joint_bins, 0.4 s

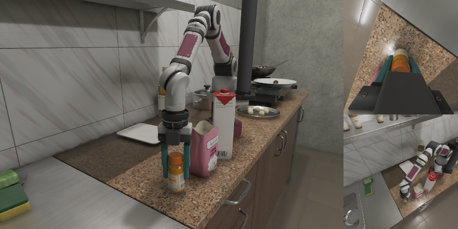R joints -55 52 79 -15 58 -31, 277 399 849, 0 0 -100, 94 -33 0, 43. Camera 361 928 1168, -14 -95 -28, -99 15 -2

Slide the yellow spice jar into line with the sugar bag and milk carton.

127 125 129 127 130 128 104
